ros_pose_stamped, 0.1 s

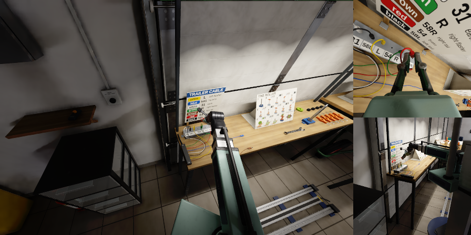R 690 216 161, 60 25 -76, 79 -36 50, 11. Base. Camera 31 199 807, 66 25 -71, 35 -93 0
pose: {position: {x: 0.6905, y: 0.2158, z: 0.1612}, orientation: {x: 0.754, y: 0.559, z: 0.336, w: 0.081}}
gripper: {position: 0.0108}
base: {forward: 0.0000, left: 0.0000, turn_left: 0.000}

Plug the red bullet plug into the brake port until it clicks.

pose: {position: {x: 0.6863, y: 0.2410, z: 0.1422}, orientation: {x: 0.792, y: 0.492, z: 0.361, w: 0.002}}
gripper: {position: 0.0002}
base: {forward: 0.0001, left: -0.0002, turn_left: 0.000}
